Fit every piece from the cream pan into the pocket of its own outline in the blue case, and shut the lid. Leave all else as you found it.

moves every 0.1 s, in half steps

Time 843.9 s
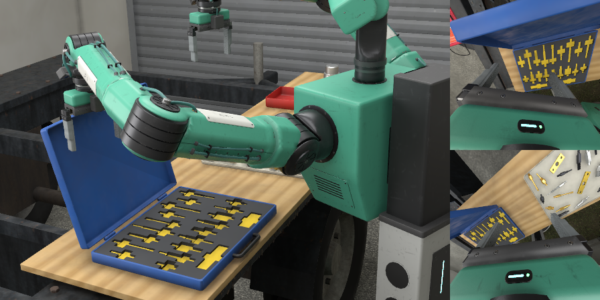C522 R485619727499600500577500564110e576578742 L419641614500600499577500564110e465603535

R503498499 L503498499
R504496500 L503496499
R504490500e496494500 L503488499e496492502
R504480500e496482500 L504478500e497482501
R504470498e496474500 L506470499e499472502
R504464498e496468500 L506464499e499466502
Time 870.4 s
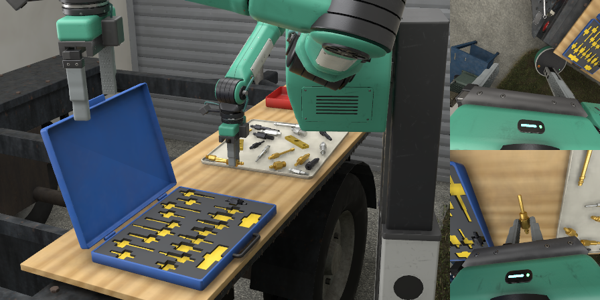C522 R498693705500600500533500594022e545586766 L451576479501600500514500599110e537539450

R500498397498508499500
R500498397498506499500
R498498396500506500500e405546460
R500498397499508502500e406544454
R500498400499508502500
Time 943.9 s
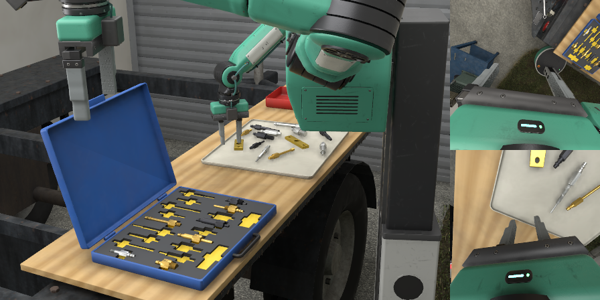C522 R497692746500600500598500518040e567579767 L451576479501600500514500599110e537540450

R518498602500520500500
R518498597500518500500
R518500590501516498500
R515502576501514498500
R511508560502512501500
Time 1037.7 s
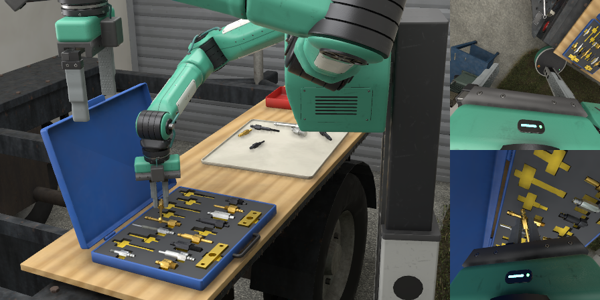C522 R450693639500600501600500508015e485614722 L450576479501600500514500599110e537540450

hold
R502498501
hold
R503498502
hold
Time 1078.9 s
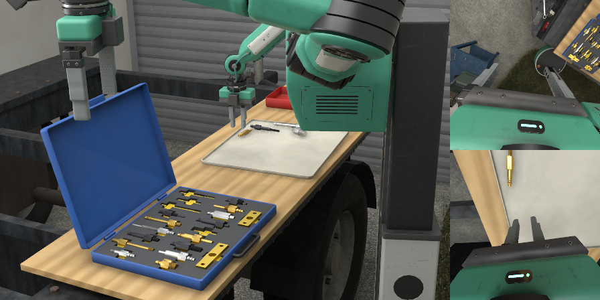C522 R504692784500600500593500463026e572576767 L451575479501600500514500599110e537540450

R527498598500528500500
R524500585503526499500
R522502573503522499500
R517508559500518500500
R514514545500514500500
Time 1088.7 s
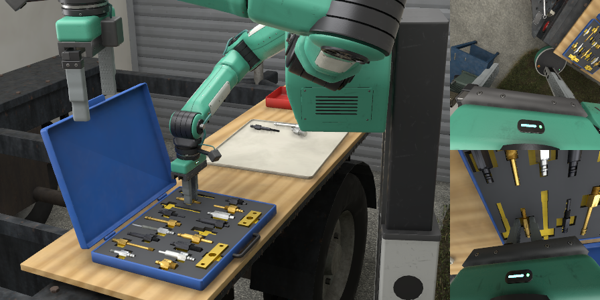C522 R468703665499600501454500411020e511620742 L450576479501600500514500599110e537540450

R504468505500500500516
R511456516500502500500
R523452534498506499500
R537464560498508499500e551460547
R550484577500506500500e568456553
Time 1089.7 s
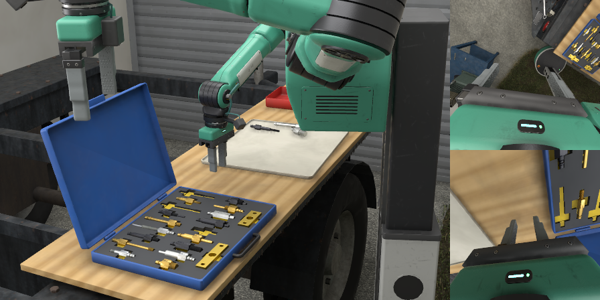C522 R488692697499600500445500417036e543599763 L451576479501600500514500599110e537540450

R560498591500508500500
R558498590500508500500
R558500590500508500500
R560500591501508498500
R558498590501508498500
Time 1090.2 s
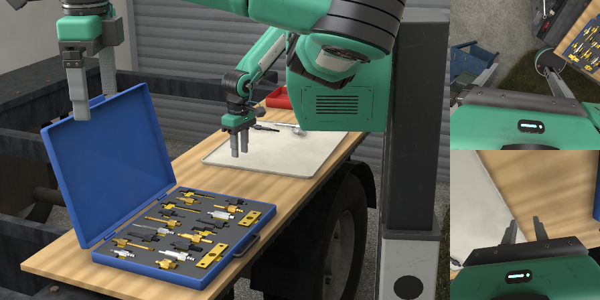C522 R504692722499600500438500421036e565583767 L451576479501600500514500599110e537540450

R560498591500508500500
R560500591500508500500
R558500590500508500500
R559498593500508500500e547456490
R558498590500508500500e541466488
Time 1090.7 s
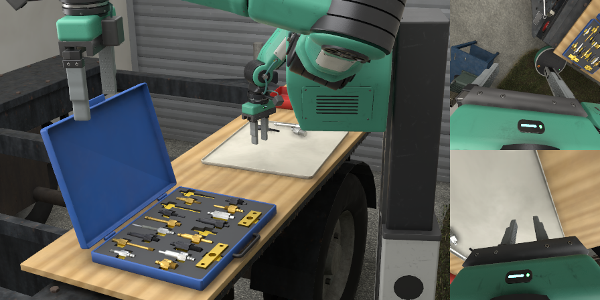C522 R519692746500600500433500426036e581568765 L451576479501600500514500599110e537540450

R558500590500508500500
R560500591501508498500
R560498588501508498500
R558498590500510500500
R560498591500510500500
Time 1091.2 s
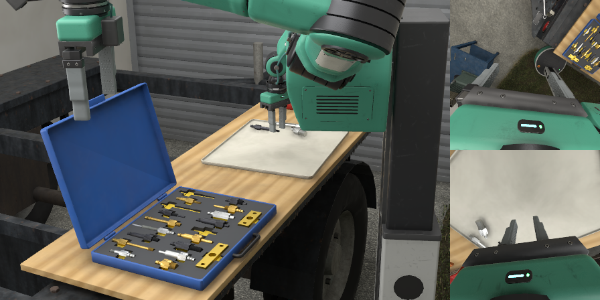C522 R535692771500600500427500431036e588560763 L451576479501600500514500599110e537540450

R558498587500508500500e515498495
R556500586500506500500e515502495
R550500577502506501500e508506498
R545500567503506499500
R538504555501504498500
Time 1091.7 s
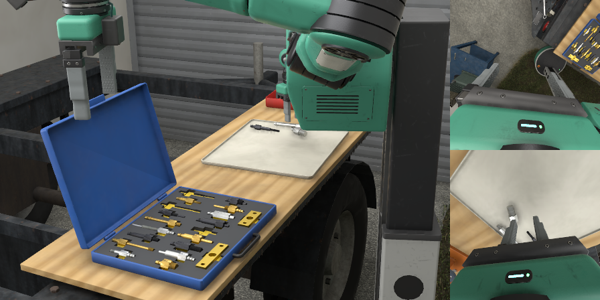C522 R550692796500600500422500438036e590561762 L451575479501600500514500599110e537539450

R528510542500504500500
R519514526
R511514512
R507508504
hold
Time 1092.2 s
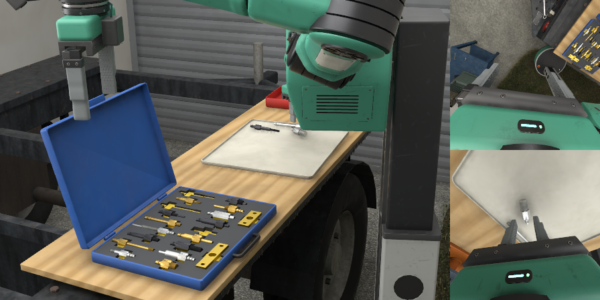C522 R555695803500600500421500439036e588564763 L451575479501600500514500599110e537539450

hold
R501498498500502500500
hold
hold
hold
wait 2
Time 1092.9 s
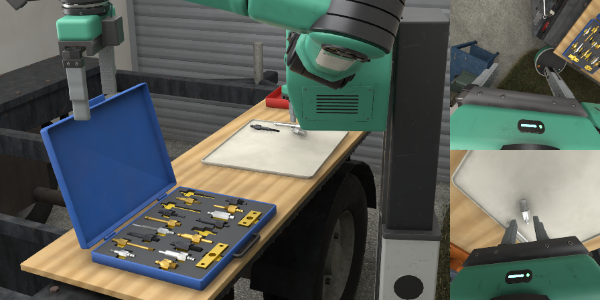C522 R555696803500600500420500440036e588564763 L451575479501600500514500599110e537539450

hold
hold
R502500497
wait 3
R501498498
hold
hold
R501516498500498500500
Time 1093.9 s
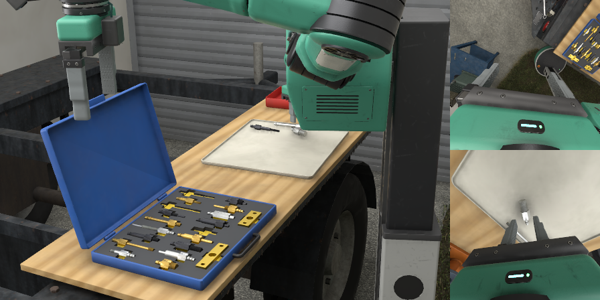C522 R555696803500600500420500440036e588564763 L451575479501600500514500599110e537539450

R500534496502496501500
R499538497
R500534500
R503528499
R504518498
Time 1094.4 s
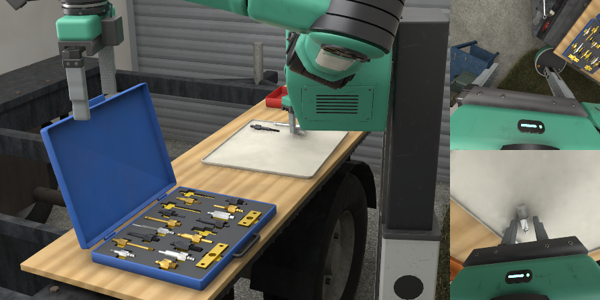C522 R554706802500600500421500438036e582570765 L450575479501600500514500599110e537539450

hold
R501500498
R501498498500500500464
hold
hold
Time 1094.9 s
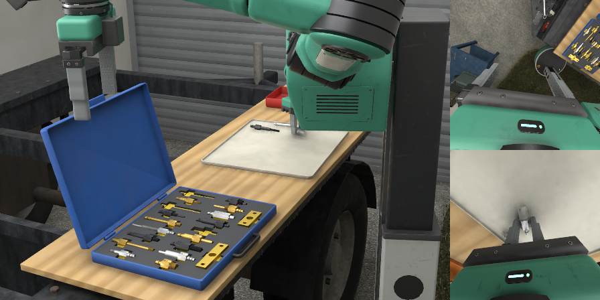C522 R554706802500600500421500438024e581571765 L451575479501600500514500599110e537539450

hold
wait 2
R502484501
R501468498500498500500
R502456494500490500500
R499448487500482500500
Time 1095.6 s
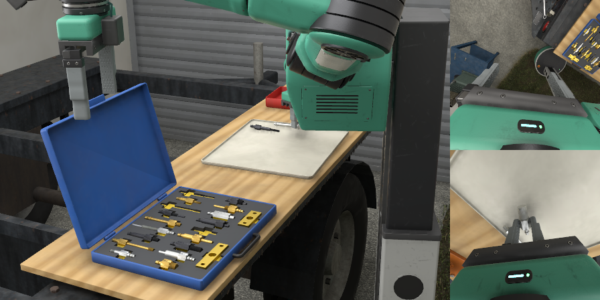C522 R554699802500600500425500434024e585567764 L451575479501600500514500599110e537539450

R489452469500472500500e538470486
R481462452500466500500
R476476442499464502500
R476490434499464502500
R474498433500464500500
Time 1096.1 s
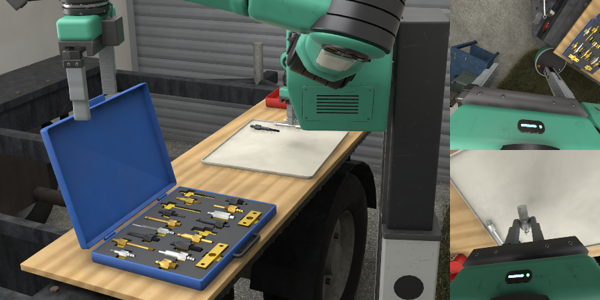C522 R548693787499600501450500413024e591560761 L451576479501600500514500599110e537539450

R472498432500464500500
R473498430498462499500
R475498432498464499500
R473498430499464502500
R472498432499462502500e496508502
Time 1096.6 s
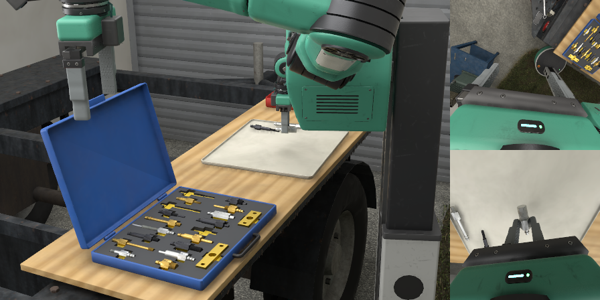C522 R540693769499600500484500401024e589559762 L451575479501600500514500599110e537539450

R474498433500462500500e493514503
R475498432500464500500e488516504
R475498432497464501500e487512506
R472498432497462501500e481518507
R472498432500462500500e478522508
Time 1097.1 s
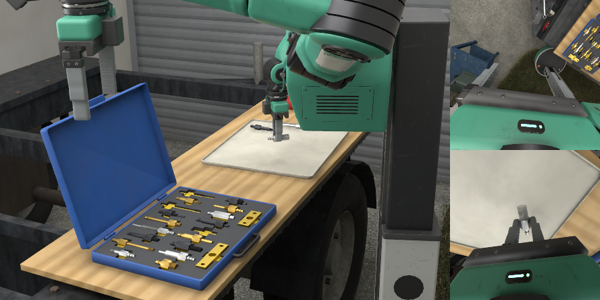C522 R532693750500600500520500402024e586562763 L451576479501600500514500599110e537540450

R475500432500464500500e478526508
R473498430500464500500
R472498432500464500500
R474498433498462499500
R474498433497462501500
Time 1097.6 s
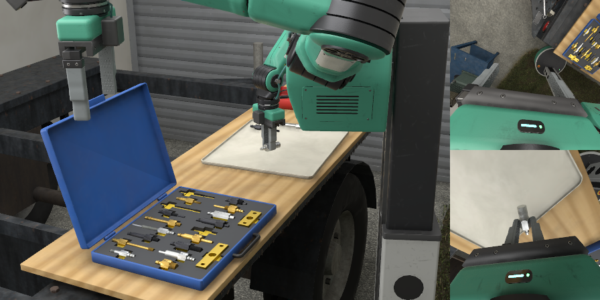C522 R525693733500600500550500413024e579570765 L451576479501600500514500599110e537540450

R474498433499464502500
R475498432500464500500
R475498432500462500500
R474500433500464500500
R474500433500464500500
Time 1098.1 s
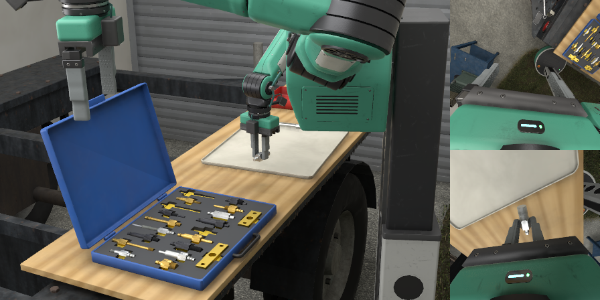C522 R517693712500600500579500439024e569581767 L451576479501600500514500599110e537540450

R474498433500462500500
R474498433499464502500
R474498433499464502500
R474498433498462499500e434548488
R474498433500462500500
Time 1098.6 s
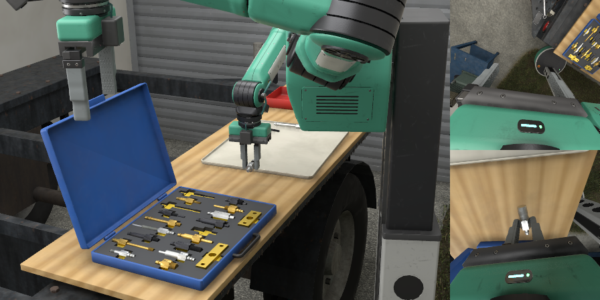C522 R509693694500600500596500472024e553595765 L451576479501600500514500599110e537540450

R472498432500464500500
R474498433500464500500
R473498435500464500500
R474498433499462502500
R475498436499462502500e426534464
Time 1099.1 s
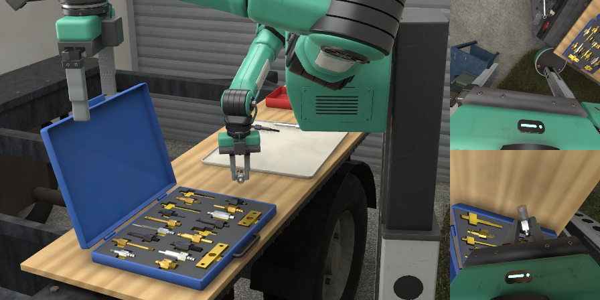C522 R501693675500600500600500507024e534608758 L450576479501600500514500599110e537540450

R474500433500462500500
R474500433500464500500
R474498433500464500500
R475498436500464500500
R473498435498462499500
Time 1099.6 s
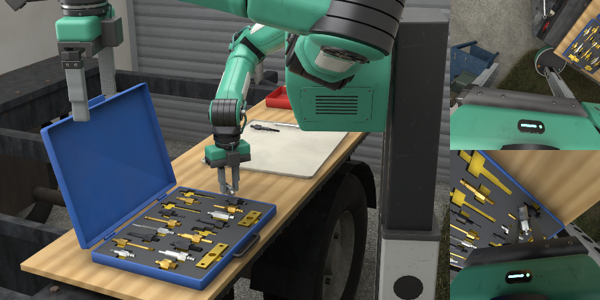C522 R493693656500600500591499542024e514617746 L450576479501600500514500599110e537540450

R474498433498462499500
R474498433499464502500
R475498436499464502500
R475498436500462500500
R473498435500462500500e437500435
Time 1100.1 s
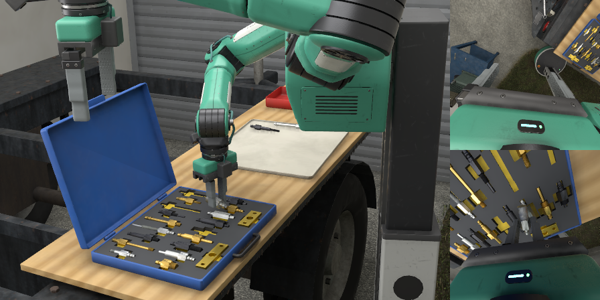C522 R486693637501600501570499572024e496621729 L450576479501600500514500599110e537540450

R475498436499466502500e443498437
R479500444499470502500
R482504450500472500500
R484508461498476499500
R490512472497482501500
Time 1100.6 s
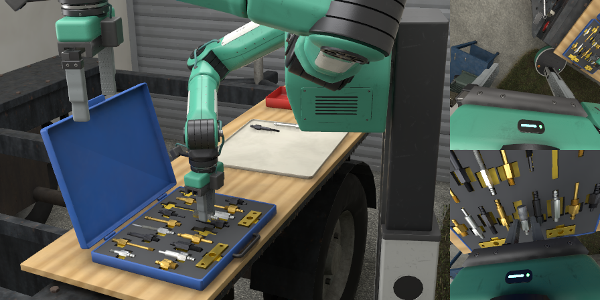C522 R480695623501600500549499587024e484621714 L450576479501600500514500599110e537540450

R494516484499490502500
R498518492
R501510498
hold
R502498501
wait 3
R503498502
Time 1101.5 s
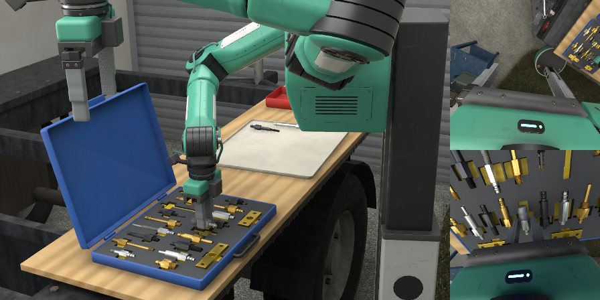C522 R479698621500600500546500589024e484623711 L450576479501600500514500599110e537540450

R504498505
hold
hold
hold
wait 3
R499502502501500503500
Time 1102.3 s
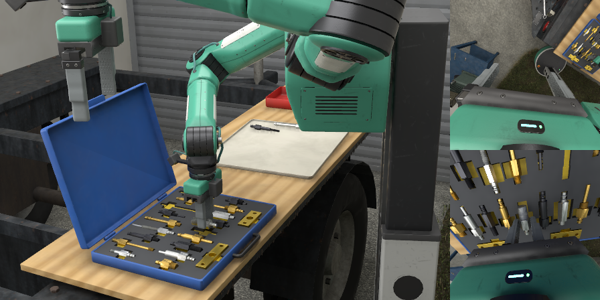C522 R479698621500600500546500589024e484623712 L450576479501600500514500599110e537540450

R499508502502500504500
R501510503
R502508501
R502508501
R503508502
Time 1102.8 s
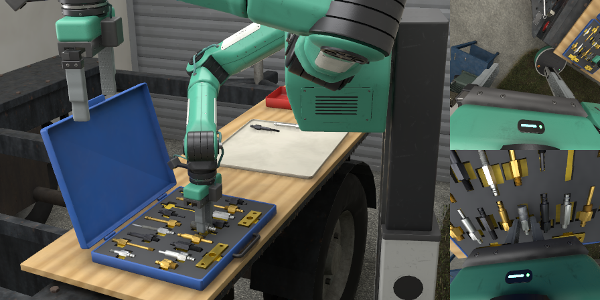C522 R478701621499600501546500589024e484624711 L450576479501600500514500599110e537540450

R503506502
R502506501
hold
hold
hold
R503500502499500502510
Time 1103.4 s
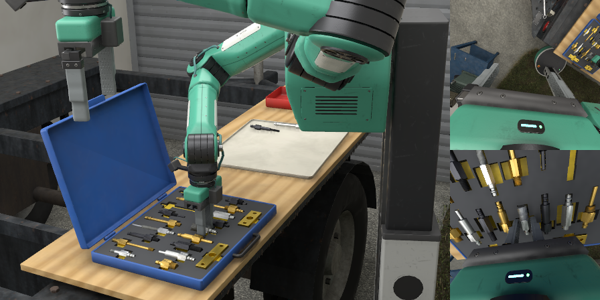C522 R478703621499600501546500589024e484624710 L450576479501600500514500599110e537540450

R503500502499500502505
R502498501500500500500
hold
hold
hold
hold
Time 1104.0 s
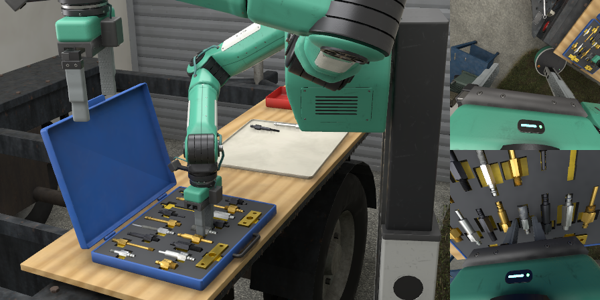C522 R478703621498600501546500589029e484624710 L450576479501600500514500599110e537540450

R502484504
R505468508500502500500
R507458514500510500500
R513456528500520500497
R521466549500528500500
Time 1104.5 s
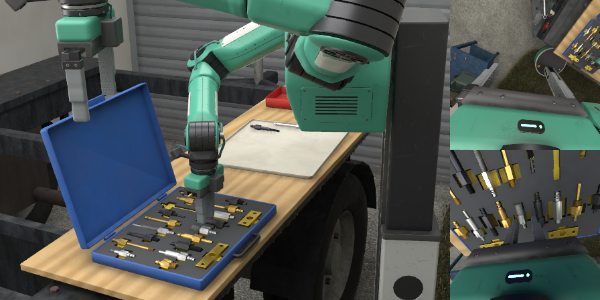C522 R479696623498600501551500586028e485621715 L450576479501600500514500599110e537540450

R529480569500532500500
R533490578500534500500
R535496582500536500500
R537500583500536500500
R537500583500536500500
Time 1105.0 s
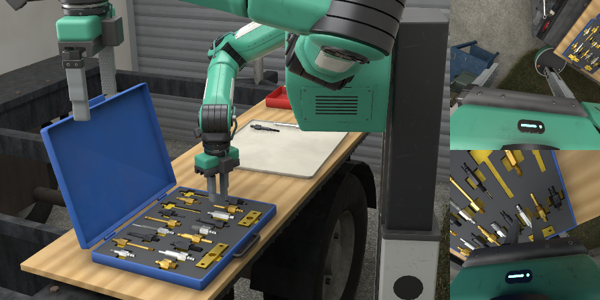C522 R488692646499600501578500563026e501618735 L451576479501600500514500599110e537540450

R535500582500536500500
R534500584502536501500
R535500582500536500500
R537498583501536498500
R536498585501536498500
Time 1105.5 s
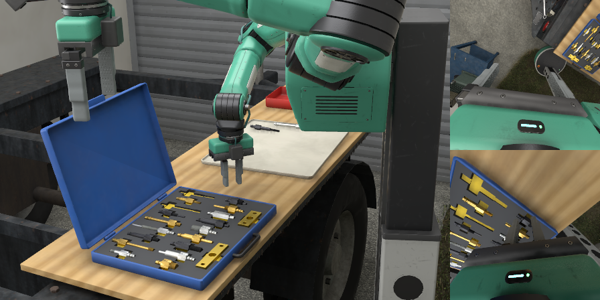C522 R497692669499600502595500532026e523611753 L450576479501600500514500599110e537540450

R533500581500536500500
R535500582500536500500
R536500580502534501500
R535500582502536501500
R533498581500536500500
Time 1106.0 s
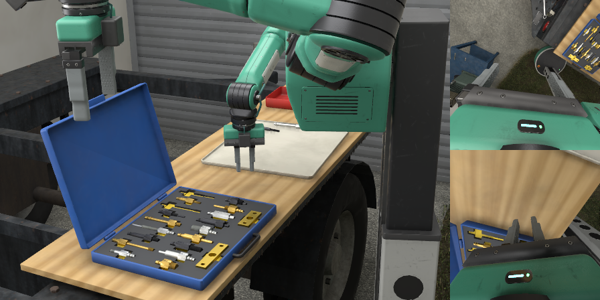C522 R506692691500600502600500498026e547598764 L451576479501600500514500599110e537540450

R535498582500536500500
R535500582500536500500
R535500582500536500500
R535500582500536500500
R535498582500536500500
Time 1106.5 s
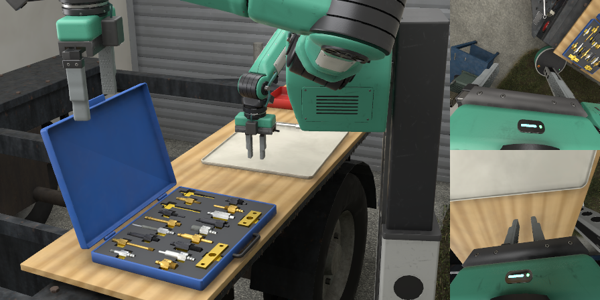C522 R515692712501600502594500467026e567582767 L451576479501600500514500599110e537540450

R536498580501536498500
R535500582503536499500
R534500584502536501500
R534498579500536500500e541464491
R536498580500536500500e543468489
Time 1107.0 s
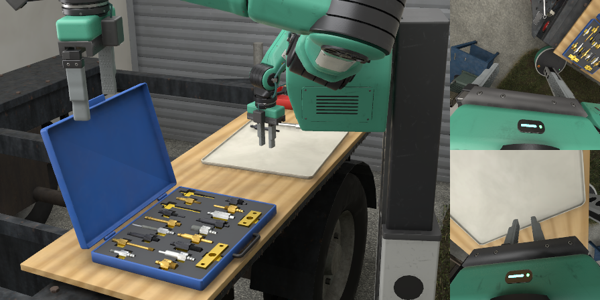C522 R525692737502600502575500434026e580569765 L451576479501600500514500599110e537540450

R535498582500536500500e535472490
R537500583500536500500e528478490
R535500582502536501500
R533498581503536499500
R534498579501534498500
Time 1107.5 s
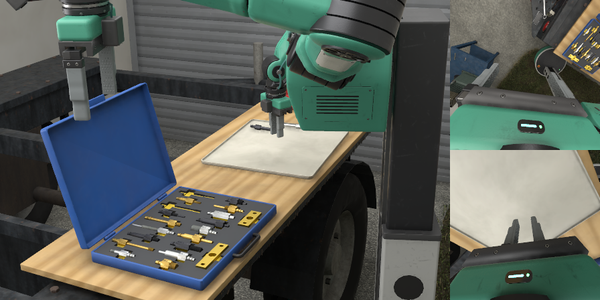C522 R533692758502600501550500414026e588562763 L451576479501600500514500599110e537540450

R535498582500536500500
R534498579500536500500
R536500580500536500500
R535500582502536501500e506504499
R535498582502536501500e508508498
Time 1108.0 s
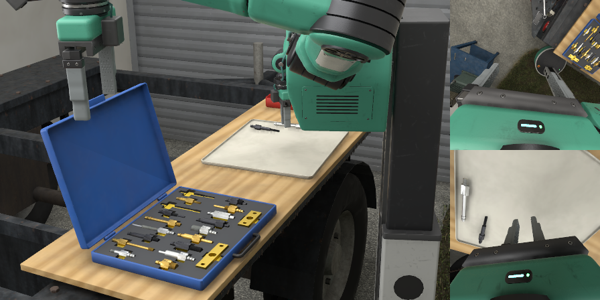C522 R543692783502600500514500401026e591561762 L451575479501600500514500599110e537540450

R534498579500534500500
R535498582501536498500
R533498581501536498500
R531498577502534501500
R529500569502530501500
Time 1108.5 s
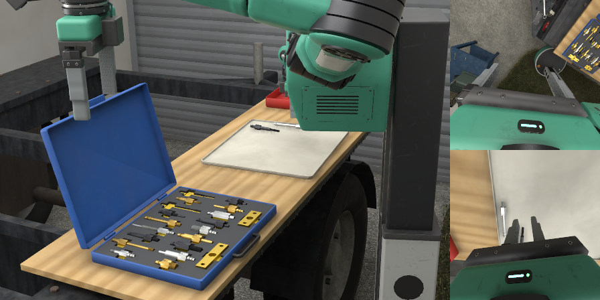C522 R552692805502600499480500402026e589564762 L451576479501600500514500599110e537540450

R528504561501526498500
R523510546501522498500
R516516534502518501500
R509518520502512501500
R506514509501510498500
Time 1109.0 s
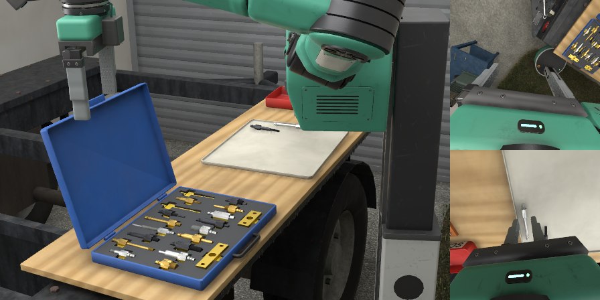C522 R557695817502600499462500407026e584569764 L451575479501600500514500599110e537540450

R503508502
hold
hold
hold
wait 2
R502498497
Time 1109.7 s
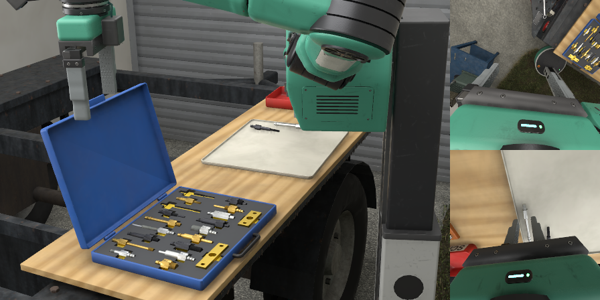C522 R557696818503600499459500409026e582570765 L451575479501600500514500599110e537540450

R503498495
R502498497
hold
hold
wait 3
R500514496501502503503
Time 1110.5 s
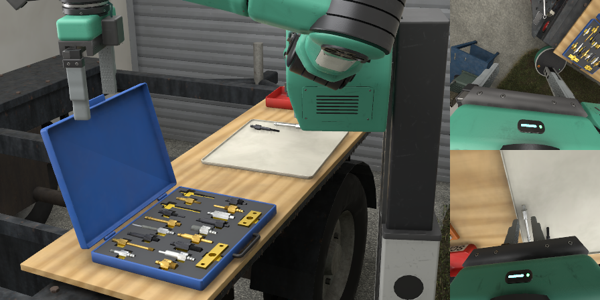C522 R557696817503600499459500409026e583570765 L451575479501600500514500599110e537540450

R502530494501506503500
R502536494
R501532498
R501524498
R504516498
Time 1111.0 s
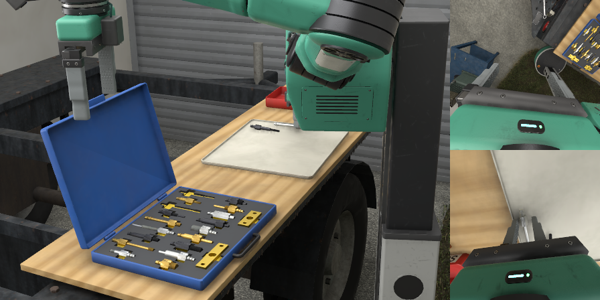C522 R557705817502600499457500410029e577575766 L450575479501600500514500599110e537540450

R500506496
R500500493
R498498492
R499498494
R499502497
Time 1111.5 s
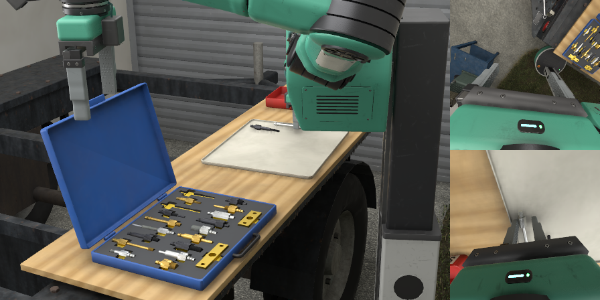C522 R556706815502600499457500410029e576576766 L451575479501600500514500599110e537540450

R503506499
hold
hold
hold
R501498498500500500471
hold
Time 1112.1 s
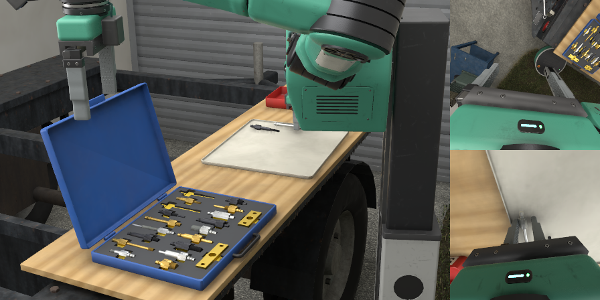C522 R556707816502600499457500410028e576576766 L451575479501600500514500599110e537540450

hold
hold
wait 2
R501482498
R501466498
R500454496500492500500
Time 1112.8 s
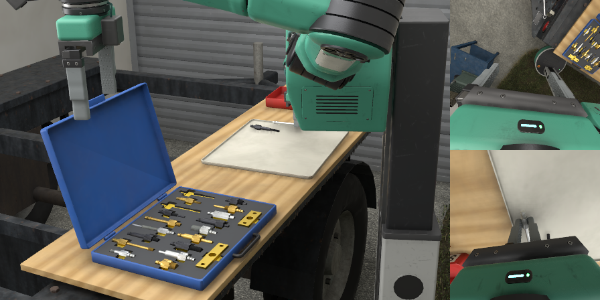C522 R556704816502600499457500410016e578574766 L450575479501600500514500599110e537540450

R496448488499482502500e544470490
R485450471499474502500e549470487
R471460453500468500500
R461476442500464500500
R459490435499462502500
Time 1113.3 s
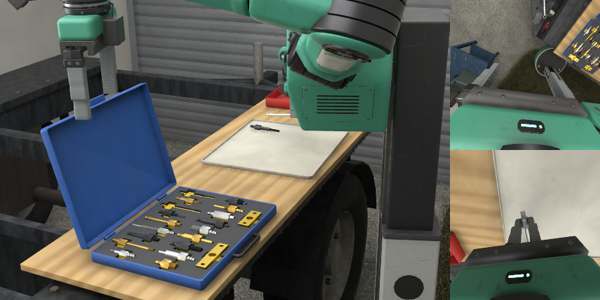C522 R550693806502600500482500402016e588566763 L451575479501600500514500599110e537540450

R457496434499464502500
R458498432500464500500
R460498433500464500500
R458498432499462502500
R456498431499462502500
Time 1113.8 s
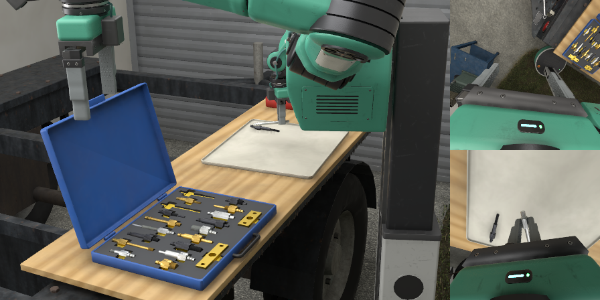C522 R538693788501600501518500402016e588564763 L451575479501600500514500599110e537540450

R456500431500464500500
R458498432500464500500
R459498435499464502500
R459498435497464501500
R458500432497464501500
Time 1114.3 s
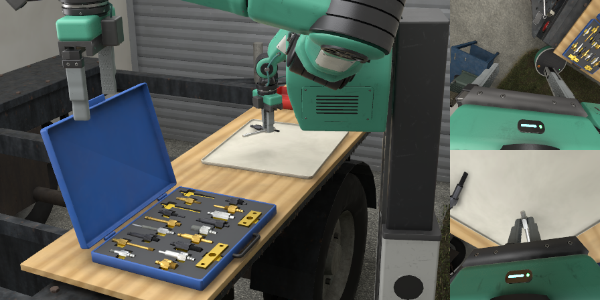C522 R527693771501600501548500412016e584566764 L451576479501600500514500599110e537540450

R458498432499464502500
R460498433500464500500
R457498434500462500500
R457498434499462502500
R458498432499464502500
